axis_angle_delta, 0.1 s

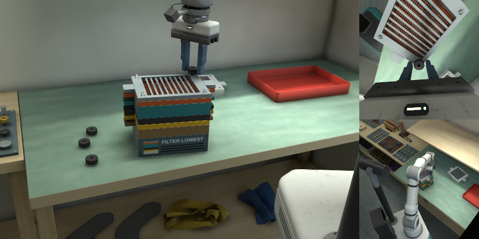R 415 395 976, 0 0 -100, 58 82 0, 35. Camera -539 426 1302, 90 0 -45, 1 -100 3

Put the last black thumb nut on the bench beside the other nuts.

position: 0.0 0.0 0.1; rotation: -0.01 0.02 -1.00 29.6
